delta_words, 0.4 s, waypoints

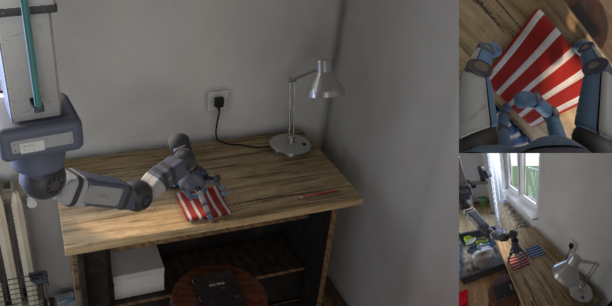R -41 1157 1628, 30 95 10, -90 32 -31, 42, tips 0 -78 147, 85 0 146, 0 -21 94, -90 0 144. Base. Camera 1171, 2 51 86, 100 -4 0

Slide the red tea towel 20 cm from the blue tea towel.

R down 1 tipaway 0 close 1t500501500i486500504m500500500r512500504 B490405501
